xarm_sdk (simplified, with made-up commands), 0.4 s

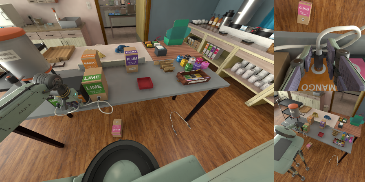R 672 225 852, 21 -2 -98, 9 100 0, 25. Base. Camera 231 -26 1347, 64 -22 -74, -32 -95 0
arm.set_servo_cartesian([672.5, 225.1, 852.0, 179.9, 12.0, 174.9])
arm.set_gripper_position(177)
base.move(0.0, 0.0, 0.0)

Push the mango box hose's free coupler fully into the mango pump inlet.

arm.set_servo_cartesian([673.0, 225.3, 855.2, 180.2, 11.2, 174.5])
arm.set_gripper_position(0)
base.move(0.2, 0.0, 0.0)
